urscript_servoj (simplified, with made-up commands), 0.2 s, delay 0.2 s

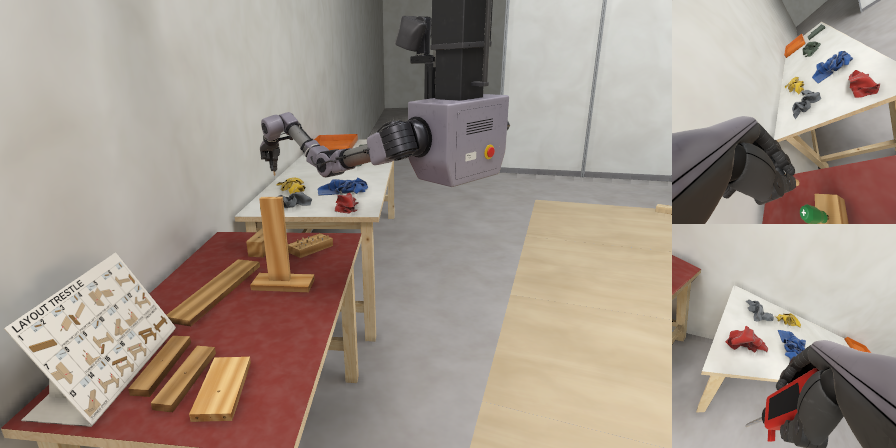R joints 55 27 71 35 -93 -20, 660 -459 338, 0 0 -100, 97 26 0, 33, tips -3 21 122, 22 65 124, 5 72 125, -14 79 122, -32 67 109. L joints 66 6 55 15 -85 -22, 746 299 351, 4 4 -100, -94 35 -2, 0, tips 15 -39 124, 21 -52 125, 5 -52 125, -12 -42 57, -28 -40 52. Torso joints 494. Base. Camera -1040 1192 801, 78 -52 -34, -57 -82 -6
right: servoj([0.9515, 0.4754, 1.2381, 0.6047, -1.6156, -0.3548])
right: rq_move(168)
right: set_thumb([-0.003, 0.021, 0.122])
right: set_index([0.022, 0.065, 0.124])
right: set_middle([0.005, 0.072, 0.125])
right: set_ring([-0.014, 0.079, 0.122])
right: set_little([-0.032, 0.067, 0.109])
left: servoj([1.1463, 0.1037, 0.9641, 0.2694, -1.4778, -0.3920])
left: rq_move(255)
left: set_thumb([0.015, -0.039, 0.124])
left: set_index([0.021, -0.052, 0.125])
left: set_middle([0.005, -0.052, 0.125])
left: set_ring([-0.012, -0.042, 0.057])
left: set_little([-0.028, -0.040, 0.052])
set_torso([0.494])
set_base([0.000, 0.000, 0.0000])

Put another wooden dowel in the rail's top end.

right: servoj([0.9444, 0.4757, 1.2504, 0.6058, -1.6193, -0.3491])
right: rq_move(209)
right: set_thumb([0.012, 0.066, 0.105])
right: set_index([0.020, 0.043, 0.114])
right: set_middle([0.005, 0.056, 0.119])
right: set_ring([-0.013, 0.072, 0.121])
right: set_little([-0.033, 0.067, 0.109])
left: servoj([1.1401, 0.1062, 0.9739, 0.2701, -1.4820, -0.3918])
left: set_thumb([0.015, -0.044, 0.123])
left: set_index([0.021, -0.050, 0.125])
left: set_middle([0.005, -0.050, 0.124])
left: set_ring([-0.012, -0.042, 0.058])
left: set_little([-0.028, -0.040, 0.053])
set_base([-0.013, 0.010, 0.0140])
